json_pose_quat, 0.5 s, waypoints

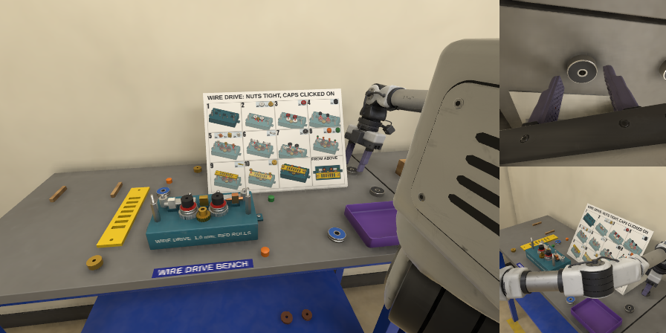R 817 -234 31, -9 23 -97, -94 -34 0, 51. Base. Camera 143 184 412, 88 -9 -47, -11 -99 -1
{"arm": {"position": [0.817, -0.234, 0.031], "rotation": [0.070, -0.812, 0.570, 0.103], "gripper": 0.051}, "base": [0.000, 0.000, 0.000]}

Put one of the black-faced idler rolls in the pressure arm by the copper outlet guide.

{"arm": {"position": [0.817, -0.234, 0.016], "gripper": 0.011}}
